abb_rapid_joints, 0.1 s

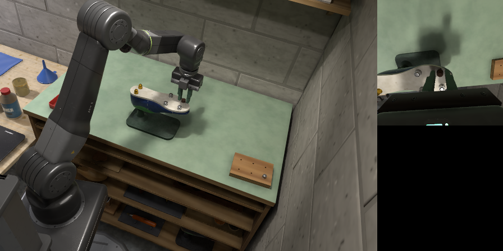R joints 29 41 69 0 70 165, 521 -333 176, 0 0 -100, -25 -97 0, 24. Torso joints 455. Base. Camera -413 -366 962, 71 0 -71, 12 -98 13
MoveAbsJ [29.3,41.0,69.4,0.2,69.6,165.0], vmax, fine, tool0;
g_MoveTo 23.6;
Set_torso [455.0];
Set_base [0.0,0.0,0.0];

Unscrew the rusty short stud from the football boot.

MoveAbsJ [29.3,40.9,69.6,0.3,69.3,164.9], vmax, fine, tool0;
g_MoveTo 0.0;
Set_base [0.0,0.1,0.0];
